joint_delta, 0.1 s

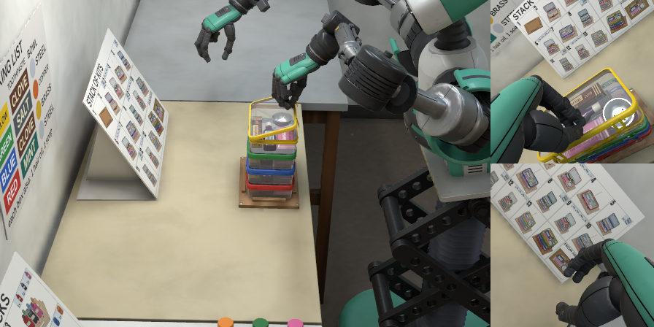R joints 120 72 -103 95 94 -54 4, 594 -336 200, 8 3 -100, 94 34 8, 34, tips 15 22 124, 24 71 125, 7 71 125, -10 40 66, -21 39 60. L joints 134 27 -99 123 82 -81 97, 413 -22 227, -1 -3 -100, -100 1 1, 0, tips 15 -42 124, 24 -51 126, 6 -50 125, -10 -42 60, -21 -41 54. Torso joints 201. Base. Camera 525 1581 1075, -1 -84 -54, -100 0 1

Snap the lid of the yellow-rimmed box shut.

R501501501501500499500499t500499500i500500500m500500500r500500499l500500500 L486497488523477505529501t500497499i500503498m500502499r500500499l500500500 B500500500
